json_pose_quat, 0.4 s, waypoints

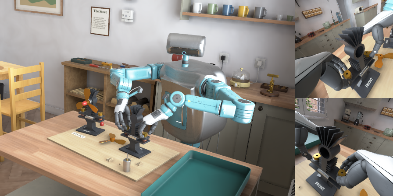R 560 127 127, -19 37 -91, 89 45 -1, 24, tips 15 28 123, 21 65 124, 4 69 125. L 524 238 127, 0 -34 -94, -100 0 0, 29, tips 15 -25 124, 22 -69 126, 4 -69 125. Base. Camera 1312 1338 707, -55 -78 -29, -83 56 7
{"right": {"position": [0.560, 0.127, 0.127], "rotation": [0.184, -0.513, -0.831, -0.111], "gripper": 0.024, "thumb": [0.015, 0.028, 0.123], "index": [0.021, 0.065, 0.124], "middle": [0.004, 0.069, 0.125]}, "left": {"position": [0.524, 0.238, 0.127], "rotation": [0.123, 0.696, -0.696, 0.122], "gripper": 0.029, "thumb": [0.015, -0.025, 0.124], "index": [0.022, -0.069, 0.126], "middle": [0.004, -0.069, 0.125]}, "base": [0.000, 0.000, 0.000]}

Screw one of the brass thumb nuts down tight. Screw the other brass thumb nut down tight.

{"right": {"position": [0.560, 0.126, 0.127], "rotation": [0.183, -0.517, -0.829, -0.111], "gripper": 0.023, "thumb": [0.016, 0.029, 0.123]}, "left": {"position": [0.523, 0.236, 0.127], "rotation": [0.096, 0.830, -0.529, 0.146]}}
